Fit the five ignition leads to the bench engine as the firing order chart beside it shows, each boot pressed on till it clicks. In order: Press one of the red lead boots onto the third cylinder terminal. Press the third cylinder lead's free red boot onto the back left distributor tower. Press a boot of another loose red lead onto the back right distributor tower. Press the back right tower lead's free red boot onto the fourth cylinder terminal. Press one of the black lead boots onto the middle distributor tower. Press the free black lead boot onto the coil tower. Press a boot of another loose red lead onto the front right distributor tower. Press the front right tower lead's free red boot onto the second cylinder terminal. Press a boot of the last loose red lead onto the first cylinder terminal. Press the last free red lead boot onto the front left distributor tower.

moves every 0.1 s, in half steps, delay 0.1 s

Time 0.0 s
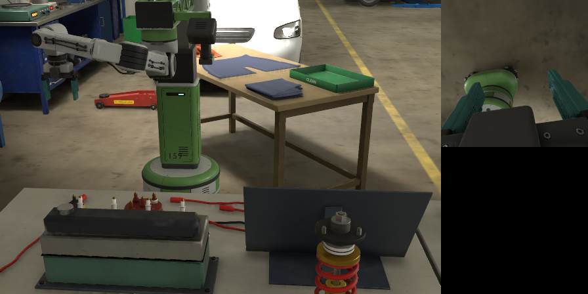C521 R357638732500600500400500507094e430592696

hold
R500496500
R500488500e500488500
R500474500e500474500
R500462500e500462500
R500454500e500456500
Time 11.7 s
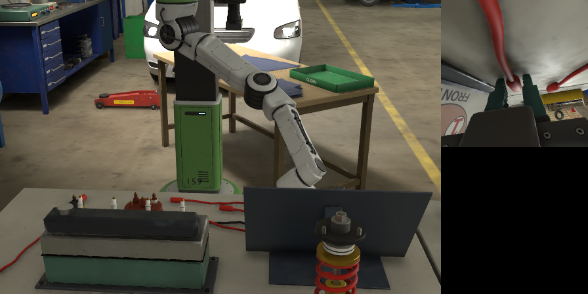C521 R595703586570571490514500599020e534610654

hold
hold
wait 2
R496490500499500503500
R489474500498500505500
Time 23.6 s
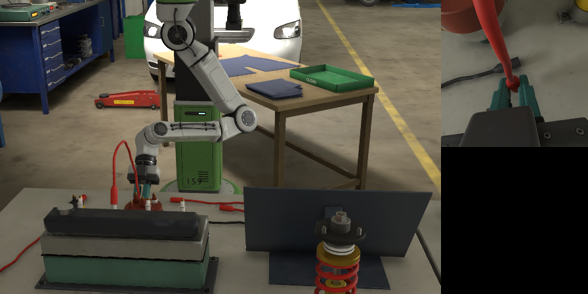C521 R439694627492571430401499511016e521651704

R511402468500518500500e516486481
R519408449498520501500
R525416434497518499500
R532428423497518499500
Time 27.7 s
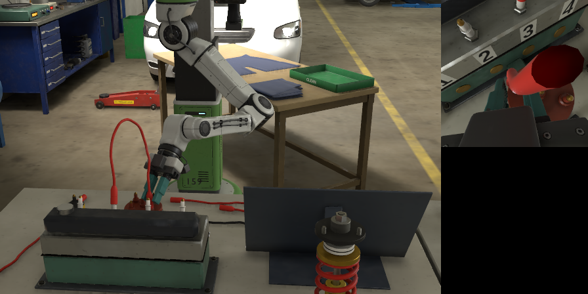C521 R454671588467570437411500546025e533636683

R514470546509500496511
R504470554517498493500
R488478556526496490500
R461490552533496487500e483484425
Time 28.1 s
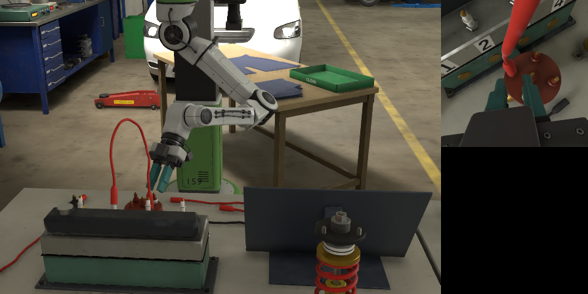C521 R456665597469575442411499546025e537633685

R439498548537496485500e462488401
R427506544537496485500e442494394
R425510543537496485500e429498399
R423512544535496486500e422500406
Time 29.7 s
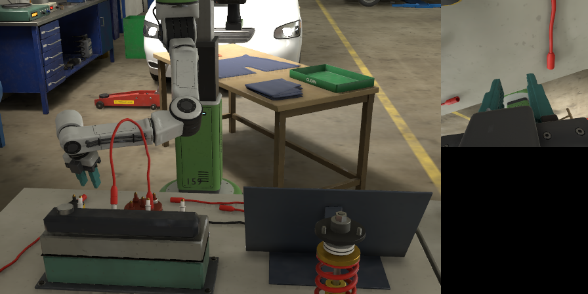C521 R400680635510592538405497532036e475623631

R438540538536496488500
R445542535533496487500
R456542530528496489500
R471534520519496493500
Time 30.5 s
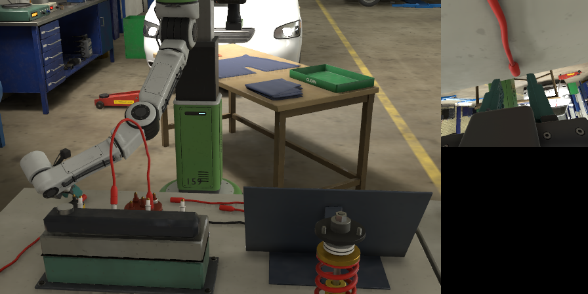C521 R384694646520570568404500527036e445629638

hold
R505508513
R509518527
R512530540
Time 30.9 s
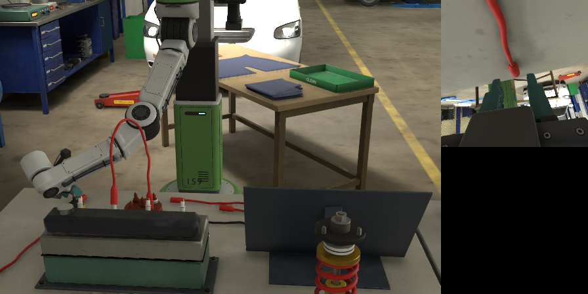C521 R384694647519571568404500527036e446629638

R512536545501498502500
R510532535
R506522521500500500464
R502510510
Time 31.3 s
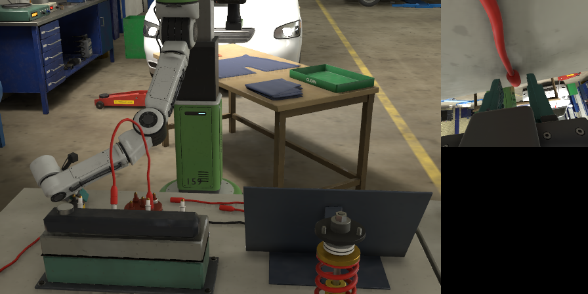C521 R387701655518571568404500526036e450635642

R500504504
hold
R500500500
hold
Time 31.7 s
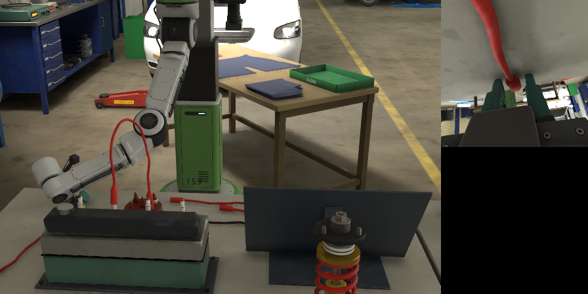C521 R387703656519571568404500527027e450636642

hold
hold
hold
R500488500497498499500
R505474502494498500500e521494487
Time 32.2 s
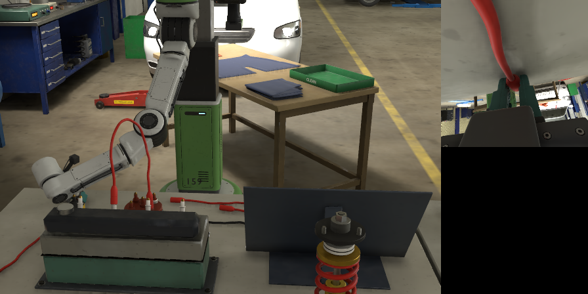C521 R387703656519571568404500527017e450636642

R517458510487494499500e550494484
R533450519480492497500
R556452533473488496500
R576460545469486493500e605508503
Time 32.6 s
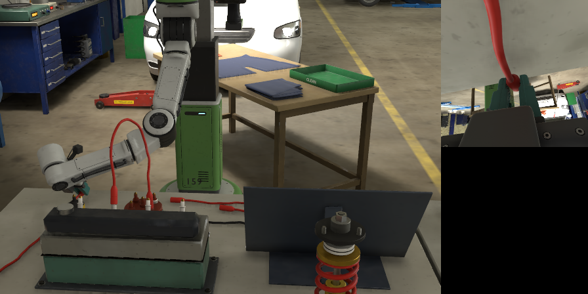C521 R390695658517577562403503523017e460635640

R587466551467486494500e605488493
R592468552467488494500e598476491
R596466546467488494500e591472496
R597462539467486494500e582454484
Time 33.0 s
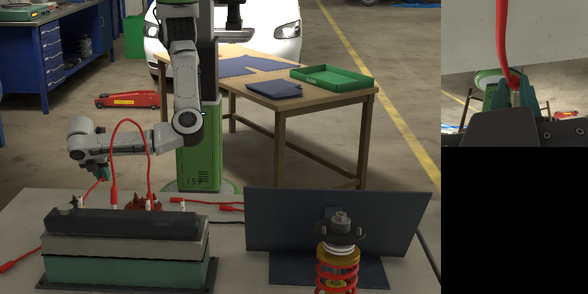C521 R407688668514589543401510511017e481634639

R598458525467486494500e576444480
R598454508467486492500e571442484
R589450480467486492500e561418474
R578448452467486492500e553408470
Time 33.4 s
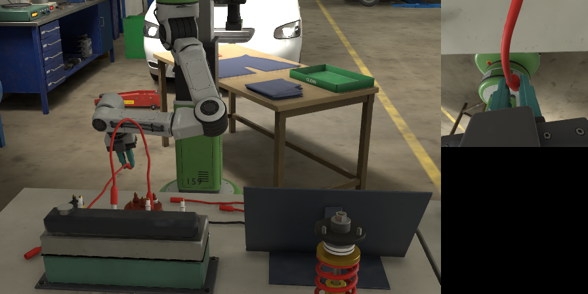C521 R428679673514597522401515498017e498624637

R560448424467486494500e540396467
R542452406467486494500e526396468
R525458391465486494500e516410474
R515462386465486493500e505432481
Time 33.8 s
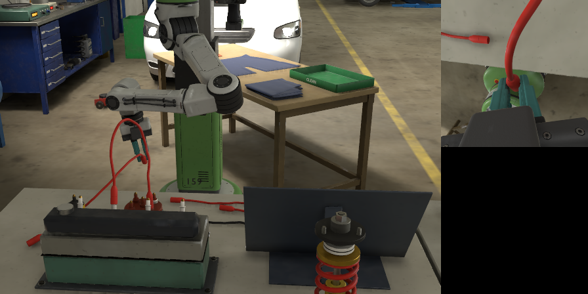C521 R441669659517598500403517483017e508603630

R505466384465486493500e495448483
R498468382465488494500e489450483
R493470380465488494500
R491470381464486495500
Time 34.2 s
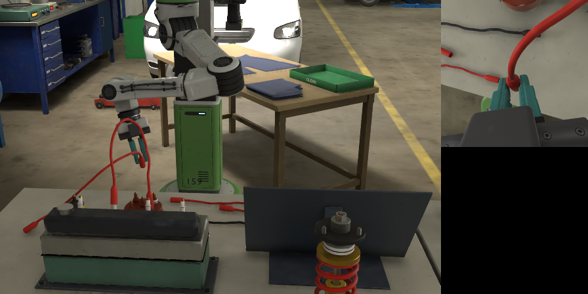C521 R442662635523595478406516470017e507591626

R487472382464486495500e469466482
R485476383465486494500e462468481
R485484387465486494500e463482483
R491496398465486494500e464496486
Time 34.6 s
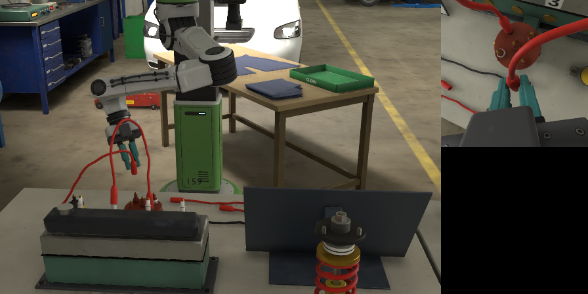C521 R440656610530586458410510457017e501584623

R500520418468488496500e470510490
R508540439473492496500e479524496
R511544463481494497500e487528499
R509534484491496499500e494520500
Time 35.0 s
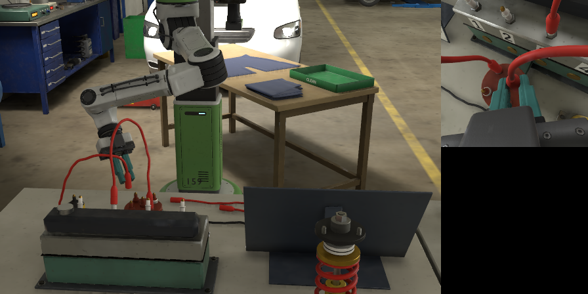C521 R439659592537574443415503448017e495585621

R505518496
R503506501498500501500
hold
hold
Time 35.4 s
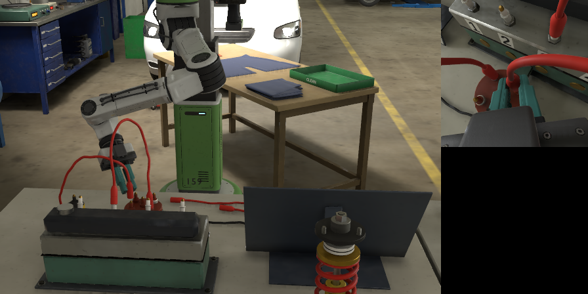C521 R441664589538571441416500446017e494588621

hold
hold
hold
hold
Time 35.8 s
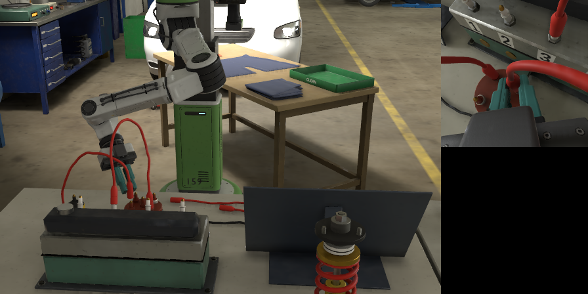C521 R441664590538571440416500446017e494588621

hold
hold
hold
hold
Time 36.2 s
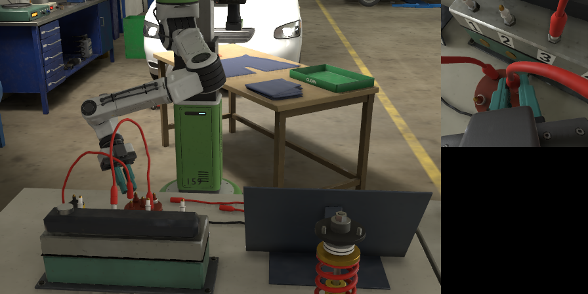C521 R441664590538571440416500446017e494588621

hold
hold
hold
hold
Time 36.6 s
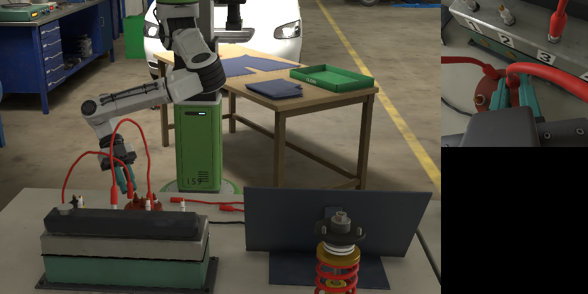C521 R441664590538571440416500446017e494588621

hold
hold
hold
hold
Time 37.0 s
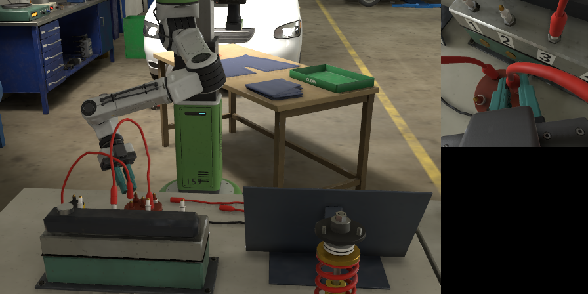C521 R441664590538571440416500446017e494588621

hold
hold
hold
hold
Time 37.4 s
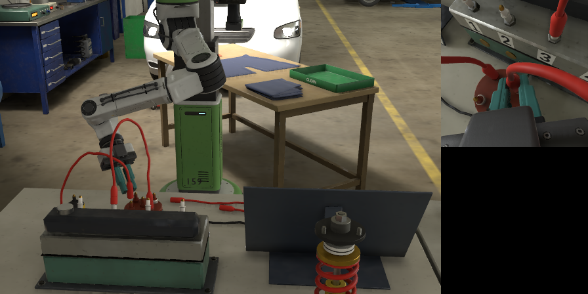C521 R441664590538571440416500446017e494588621

hold
hold
hold
hold
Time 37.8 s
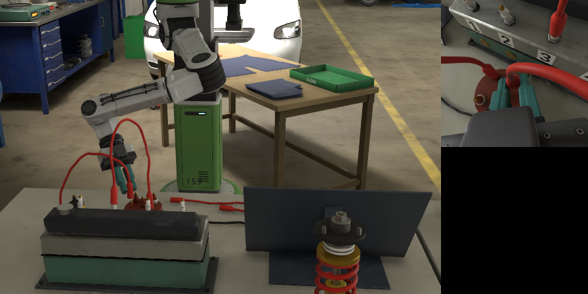C521 R441664590538571440416500446017e494588621

R500504500
R500510500
R500520500
R500526500
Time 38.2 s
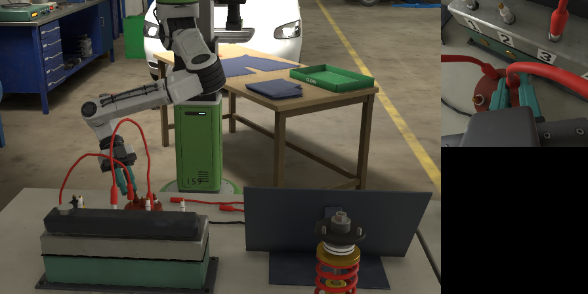C521 R441665589538571440416500446017e494589621

R501530502
R501528502
R499526503
R499526503e494510500
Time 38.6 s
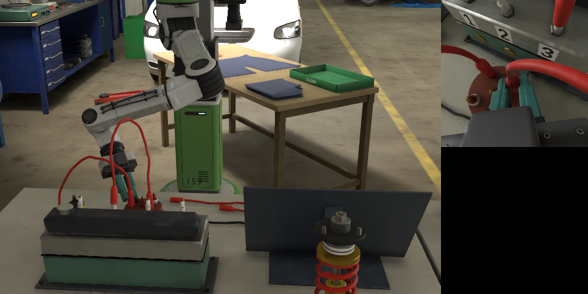C521 R441670589538570439416500446017e493592621

R499526503
hold
hold
hold
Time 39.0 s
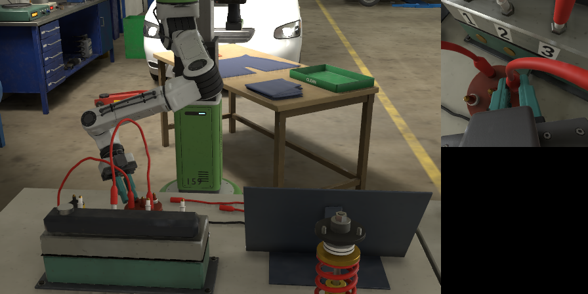C521 R441671589539569439416500446017e492593621

hold
hold
hold
hold
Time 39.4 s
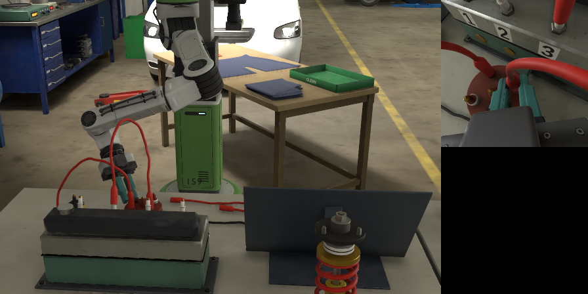C521 R441671589539569439416500446017e492593621

hold
hold
hold
hold
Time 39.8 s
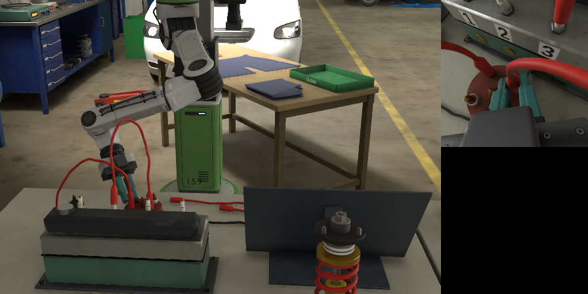C521 R441671589539569439416500446017e492593621

hold
hold
hold
hold
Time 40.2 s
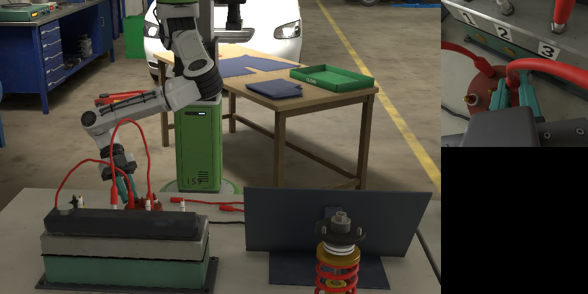C521 R441671589539569439416500446017e492593621

R499512503
R500506500
R500504500
R500500500503500503510
